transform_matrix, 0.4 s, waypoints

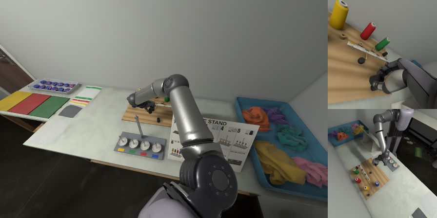R 538 -353 120, 1 0 -100, -3 -100 0, 17, tips 13 24 104, 20 53 105, 5 55 105, -8 36 47. Base. Head -45 49. Camera 106 -58 715, 46 -47 -75, -71 -70 0
matrix: 1.000 -0.026 0.006 0.538 -0.026 -1.000 -0.004 -0.353 0.006 0.004 -1.000 0.120; gripper: 0.017; thumb: 0.013 0.024 0.104; index: 0.020 0.053 0.105; middle: 0.005 0.055 0.105; ring: -0.008 0.036 0.047
base: 0.000 0.000 0.000
head: -0.791 0.849

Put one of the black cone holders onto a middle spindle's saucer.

matrix: 0.987 0.163 0.008 0.550 0.163 -0.987 -0.002 -0.258 0.007 0.004 -1.000 0.185; gripper: 0.002; thumb: 0.014 0.034 0.101; index: 0.019 0.049 0.104; middle: 0.005 0.051 0.104; ring: -0.008 0.036 0.048
head: -0.779 0.846
